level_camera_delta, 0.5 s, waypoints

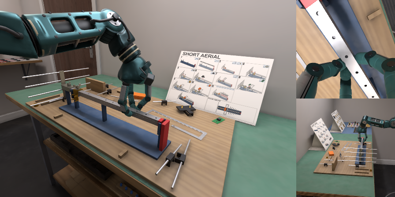R -32 207 412, 1 100 0, -100 1 6, 9, tips 0 -5 152, 23 13 152, -6 3 152. Base. Camera 315, 2 38 93, 100 -5 0

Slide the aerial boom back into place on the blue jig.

R506498496499500499499t500521486i475485485m524486481 B500500500
